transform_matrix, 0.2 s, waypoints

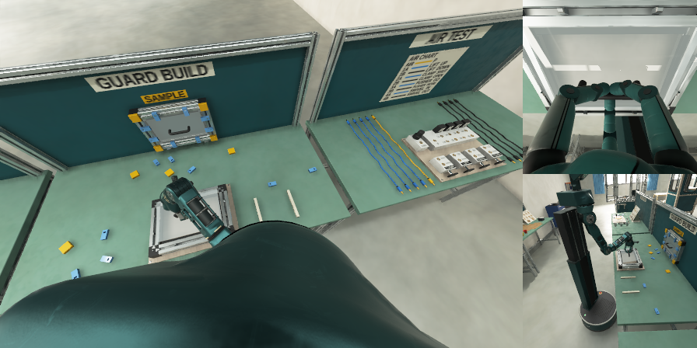R 284 395 115, 0 0 -100, -4 -100 0, 8, tips 0 -9 148, 7 4 148, -17 10 152. Base. Camera 97 17 842, 52 12 -85, 22 -97 0
matrix: 0.999 -0.040 -0.004 0.284 -0.040 -0.999 0.004 0.395 -0.005 -0.004 -1.000 0.115; gripper: 0.008; thumb: 0.000 -0.009 0.148; index: 0.007 0.004 0.148; middle: -0.017 0.010 0.152
base: 0.000 0.000 0.000

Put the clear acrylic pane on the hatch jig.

matrix: 0.999 -0.040 -0.008 0.283 -0.040 -0.999 0.016 0.393 -0.008 -0.016 -1.000 0.099; gripper: 0.000; thumb: 0.000 0.001 0.143; index: -0.008 -0.004 0.137; middle: 0.008 -0.004 0.136
